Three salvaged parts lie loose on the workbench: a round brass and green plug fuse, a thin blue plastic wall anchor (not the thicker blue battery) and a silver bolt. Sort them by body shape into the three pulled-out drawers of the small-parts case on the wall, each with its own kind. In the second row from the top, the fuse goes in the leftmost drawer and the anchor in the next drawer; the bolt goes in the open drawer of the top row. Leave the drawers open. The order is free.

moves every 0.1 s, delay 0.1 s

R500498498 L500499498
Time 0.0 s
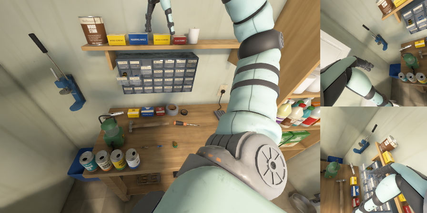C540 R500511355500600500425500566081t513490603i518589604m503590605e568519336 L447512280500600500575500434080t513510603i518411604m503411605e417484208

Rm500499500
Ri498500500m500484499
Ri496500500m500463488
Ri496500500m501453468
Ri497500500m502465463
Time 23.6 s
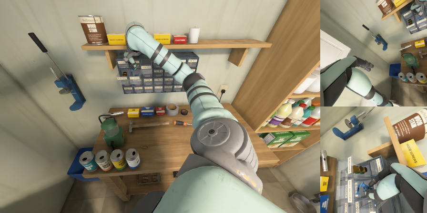C540 R464556403511594532428486568003t513527604i513548605m505538553e535558356 L447512280500600500575500434080t513510603i518411604m503411605e418484207

R500499511
hold
R501499498
hold
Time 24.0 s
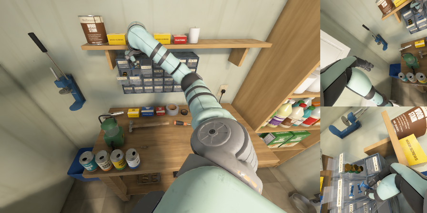C540 R464556407511594533428485568003t513527604i513548605m505538553e534558357 L447512280500600500575500434080t513510603i518411604m503411605e418484207

hold
hold
hold
hold
hold
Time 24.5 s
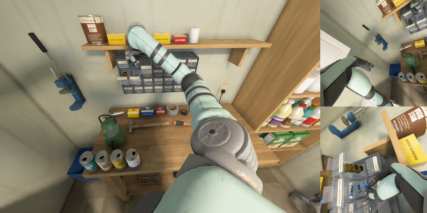C540 R464557407511594533428485568003t513527604i513548605m505538553e534558356 L447512280500600500575500434080t513510603i518411604m503411605e418484207

R501509498498498499500
R501520499496497498500
R501529501493498499500e501516498
R501532502492499500500
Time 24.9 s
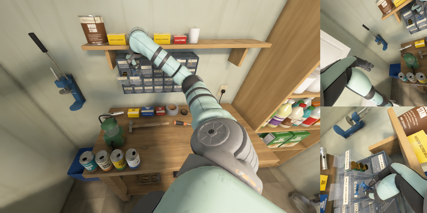C540 R464565407512596527426490567003t513527604i513548605m505538553e535562356 L447512280500600500575500434080t513510603i518411604m503411605e418484207

R502526502493501501500
R502517501495502502500
R501507499
hold
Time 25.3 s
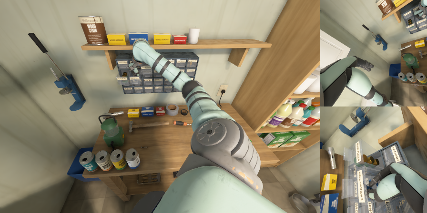C540 R465574408510598520427494568003t513527604i513548605m505538553e536566355 L447512280500600500575500434080t513510603i518411604m503411605e418484207

hold
hold
R500498499
hold
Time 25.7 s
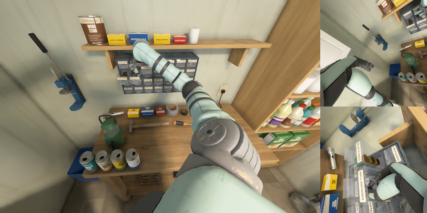C540 R465574408510598520427494568003t513527604i513548605m505538553e536566356 L447512280500600500575500434080t513510603i518411604m503411605e418484207

Rt500504499i501496499
Rt500499500i500499500
Ri500501500
Rt500498500i500502500
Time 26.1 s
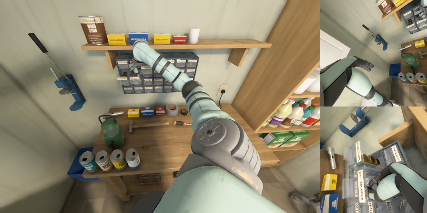C540 R465574408510598520427494568005t513526604i513549606m505538553e536566355 L447512280500600500575500434080t513510603i518411604m503411605e418484207

Rt500498500
Ri499502500
Ri499503500m500500502
Rt500501500m500499505
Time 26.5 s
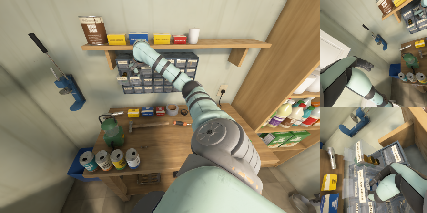C540 R465574408510598520427494568008t512524604i513552606m505538553e536566356 L447512280500600500575500434080t513510603i518411604m503411605e418484207

R500493497501500499500t500501500i500502500m500499504
R499483495504498498500m500499505
R498473494507498499500m500500503
R498466494508500500500m500501503
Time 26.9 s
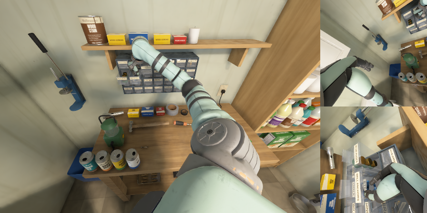C540 R464568407511596525426491566008t513525604i513554606m505537559e536564356 L447512280500600500575500434080t513510603i518411604m503411605e418484207

R499466491507502501500m500500502
R501473486505502501500m500500502
R501483477503502501500
R502493465m500500501
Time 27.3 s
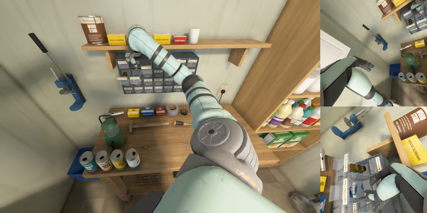C540 R464557402511594533428485568008t513525604i513554606m505537561e536559356 L447512280500600500575500434080t513510603i518411604m503411605e418484207

R504503457499502502500m500500501
R505514453497503504500
R507524454495505506500
R510533460493507508500e523513495
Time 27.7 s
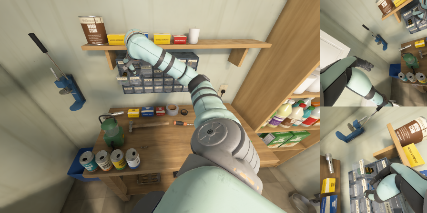C540 R466563383506595530432482571008t513525604i513554606m505537562e545560355 L447512280500600500575500434080t513510603i518411604m503411605e418484207

R511540467492508509500e524520493
R511546474492509510500
R512548478491509511500
R512549479491509511500
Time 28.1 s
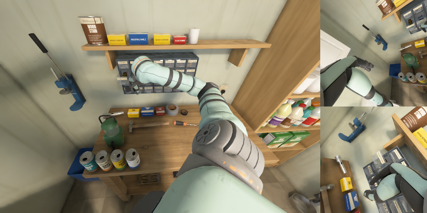C540 R471583371494598519445481582008t513525604i513554606m505537562e556570351 L447512280500600500575500434080t513510603i518411604m503411605e418484208

R512548480492509511500e524531483
R512548480492510511500e523536479
R512549480492510511500e522537475
R512548480492509511500
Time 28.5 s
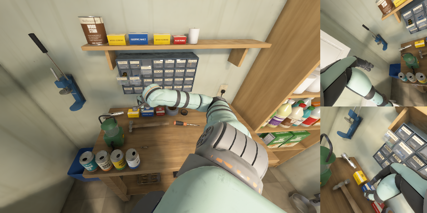C540 R475606362479597508461484591008t513525604i513554606m505537562e566585342 L447513280500600500575500434080t513510603i518411604m503411605e418484207

R513549481492509511500
R512549481492510511500
R512549480493510511500
R512548480493509511500
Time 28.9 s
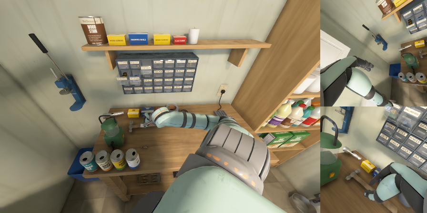C540 R480628354463593501477490597008t513525604i513554606m505537562e576600326 L447513280500600500575500434080t513510603i518411604m503411605e417484208

R512548480493509510500e517521460
R512547481493509510500e514518462
R510540484494508509500e511515466
R507529488496506507500e506511474
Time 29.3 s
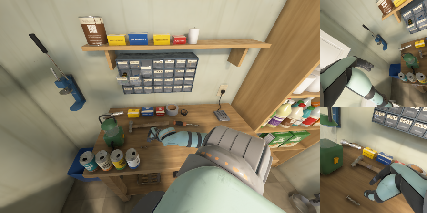C540 R485648346449586497491498600008t513525604i513554606m505537562e582608310 L447512280500600500575500434080t513510603i518411604m503411605e417484208

R504517493497504504500
R501506496
R500500498
hold
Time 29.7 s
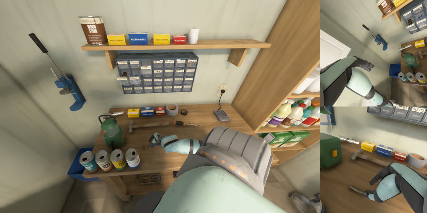C540 R486653345446584497495500600008t513525604i513554606m505537562e583609305 L447512280500600500575500434080t513510603i518411604m503411605e418484208

hold
hold
hold
R499498500
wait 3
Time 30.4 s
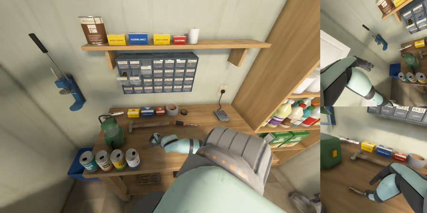C540 R485653345446584497495500600008t513525604i513554606m505537562e583609306 L447512280500600500575500434080t513510603i518411604m503411605e418484208

R493505500500499500500t500497500i500503499
R485512500
R482519501501498500500
R482524501
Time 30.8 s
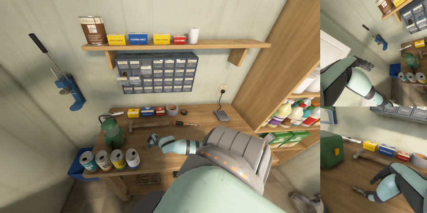C540 R480658345446584496493500600012t512522604i513556605m505537562e577613306 L447512280500600500575500434080t513510603i518411604m503411605e418484208

R487520500500499500500
R492514499
R497507499e496501502
hold
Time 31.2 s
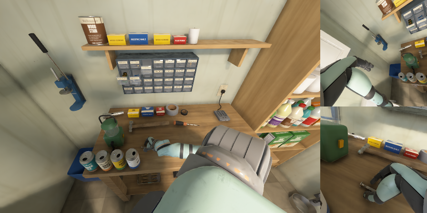C540 R476666346446584495492500600012t513522604i513557605m505537562e573616306 L447512280500600500575500434080t513510603i518411604m503411605e418484208

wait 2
Rt500502500
Rt500504500i500497500
hold
Rt500504500
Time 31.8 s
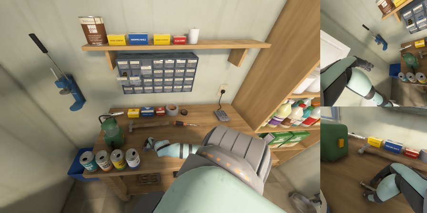C540 R477666346446584495492500600009t513525604i513555605m505537562e573616306 L447512280500600500575500434080t513510603i518411604m503411605e418484208

Rt500504500i500497500
hold
Rt499504500i500497500
Rt499504500i500497500
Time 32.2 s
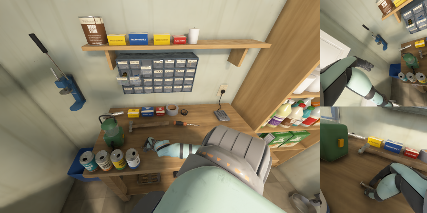C540 R477666346446584495492500600003t513529604i513552605m505537562e573616306 L447512280500600500575500434080t513510603i518411604m503411605e418484208

Rt499504500
Rt499504500i500497500
Rt500503499i500498499
Rt500506497i501494498m500500497
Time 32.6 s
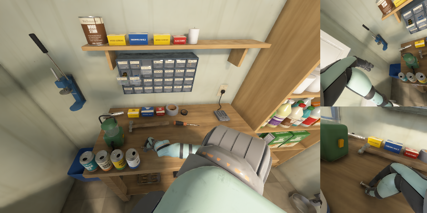C540 R477666346446584495492500600000t513531605i513551605m505537562e573616306 L447512280500600500575500434080t513510603i518411604m503411605e418484208

R500497499
R501488499t500504499i501496499
R502477500m500500497
R502465502502501499500
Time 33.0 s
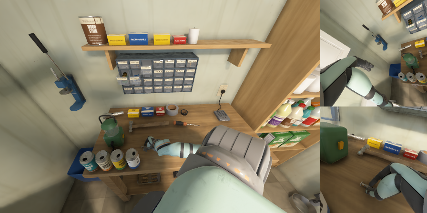C540 R477661346446584495492500600000t513531604i514550605m506537559e575615307 L447512280500600500575500434080t513510603i518411604m503411605e418484208

R503454505504501498500i500497499e505492510
R503449509506502498500e502492513
R501448512508503497500i500496499e496495513
R500449513509503496500t501505499i501495499m500500499e491497514
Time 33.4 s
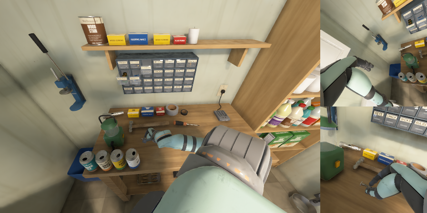C540 R478640350449586505495492600000t513532604i513550605m506537557e575612312 L447512280500600500575500434080t513510603i518411604m503411605e418484208

R500449514509503496500t501506498i501494498e488498515
R500449514509503496500t501507498i501493498m500500498e484500517
R500449514509503495500m500500498e481500518
R501449514510504495500i501493498m500500498e477499519
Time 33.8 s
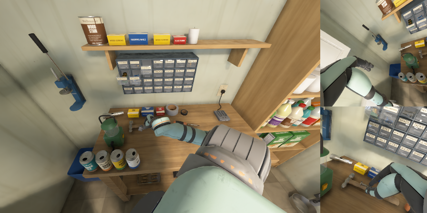C540 R479618357455588518498479598000t513532604i513550605m506537555e569611319 L447512280500600500575500434080t513510603i518411604m503411605e418484208

R501448514510504496500m500500498e475498520
R500449514510503496500e472497521
R500449514509503496500e469495522
R501449514509504496500e467492523
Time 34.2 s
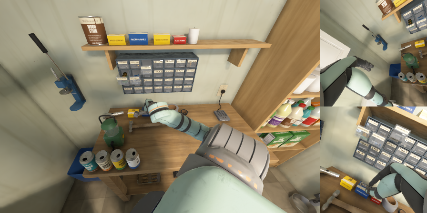C540 R480596365462587533501465594000t513532604i513550605m506537554e557610328 L447512280500600500575500434080t513510603i518411604m503411605e418484208

R501449513510504496500e467489523
R500449513510504495500e466486522
R501449514510504495500e467482521
R501448514510503496500e471478521
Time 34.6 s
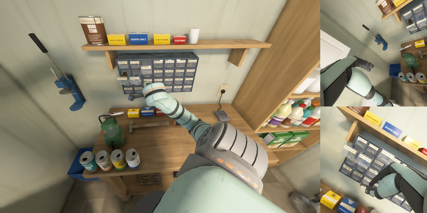C540 R480574372470583547504452588000t513532604i513550605m506537553e542604338 L447513280500600500575500434080t513510603i518411604m503411605e418484208

R501450515510503496500e477474522
R501452519509504496500e488468523
R501455525508503496500
R501461532508502497500
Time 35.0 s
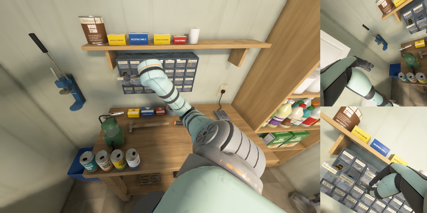C540 R481553382478578558504441581000t513532604i513550605m506537553e535590348 L447512280500600500575500434080t513510603i518411604m503411605e418484208

R501469538507502498500
R501478543505502499500
R500487543
R500493534502500500500
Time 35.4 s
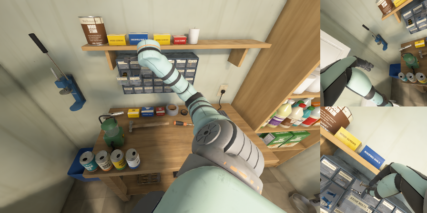C540 R481543401482575563505436577000t513532604i513550605m506537553e542576353 L447513280500600500575500434080t513510603i518411604m503411605e418484208

R500497522e512490501
R500499510
R500499502501499500500i501494498
Rt501504499i500497499
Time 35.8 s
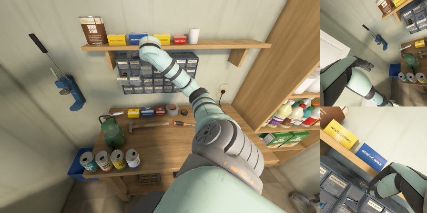C540 R481543408482574564504435576000t513532604i513550605m506537553e545573353 L447513280500600500575500434080t513510603i518411604m503411605e418484207

Rt501503499m500500502
hold
Rm500500503
R500499497
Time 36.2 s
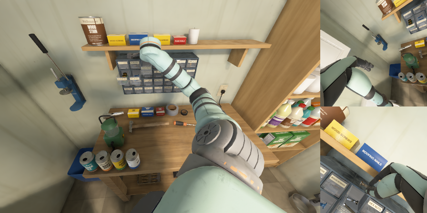C540 R481543408481574564504435576000t513531605i513550605m506537555e545573353 L447513280500600500575500434080t513510603i518411604m503411605e418484208

hold
hold
R500498497
hold
hold
